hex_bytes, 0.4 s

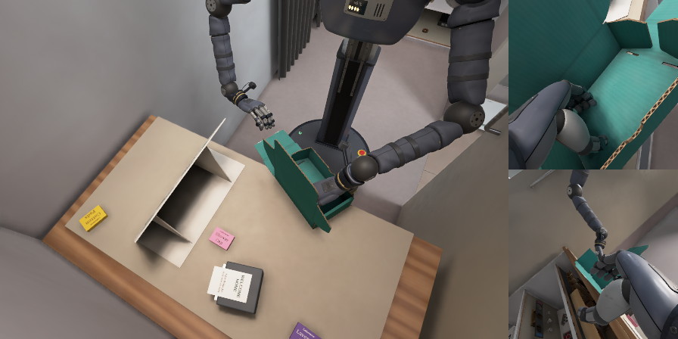R -15 947 690, 40 62 -67, 55 -75 -36, 62, tips 15 8 124, 21 85 126, 4 85 125, -13 87 122, -27 89 109. L 157 933 370, 0 100 -1, 98 1 21, 56, tips 15 -12 124, 21 -81 125, 4 -84 125, -12 -85 122, -27 -87 109. Base. Camera 1782, -6 89 46, 100 7 0

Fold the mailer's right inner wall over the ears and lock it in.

7D0659ACD75F8068DF5AA800800800800800800800800800800800800800800800800800800800800800640800800800800800800800800800800800800800800800800800800
